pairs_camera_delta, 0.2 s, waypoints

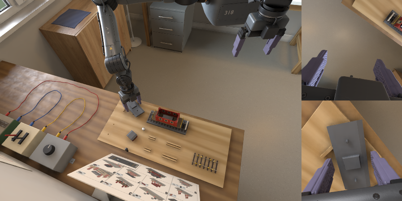R -98 26 930, 12 64 76, 81 -50 30, 72. L 343 -170 572, 9 55 83, -100 6 7, 94. Base. Camera 1611, -9 -55 -83

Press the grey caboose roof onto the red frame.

R: position x=+2 y=+3 z=+5 rotation rx=+0.1 ry=+0.4 rz=-0.3 grip=-40 | L: position x=+0 y=+0 z=+0 | base forward=+0 left=+0 turn_left=+0.0
